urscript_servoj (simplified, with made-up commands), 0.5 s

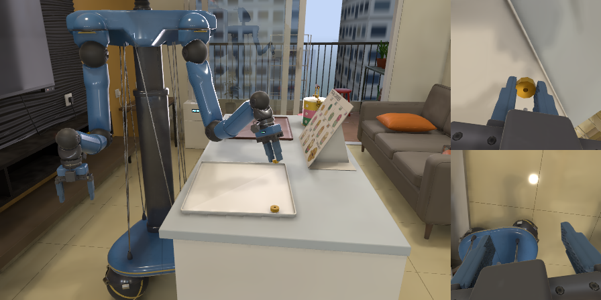R joints 9 4 111 0 -112 -9, 452 -272 787, 5 0 -100, 0 -100 0, 94. L joints 30 17 113 -2 -108 95, 502 468 904, 30 21 -93, 75 54 37, 27. Torso joints 607. Base. Camera 1636 81 1361, -93 16 -34, 17 98 -1
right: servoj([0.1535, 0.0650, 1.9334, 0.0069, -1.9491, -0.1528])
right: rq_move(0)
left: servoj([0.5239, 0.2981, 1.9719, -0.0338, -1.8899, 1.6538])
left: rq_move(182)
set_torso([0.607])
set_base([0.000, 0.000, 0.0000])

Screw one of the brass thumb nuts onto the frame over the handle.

left: servoj([0.7433, 0.1969, 2.1443, -0.0258, -1.8243, 1.7854])
left: rq_move(255)
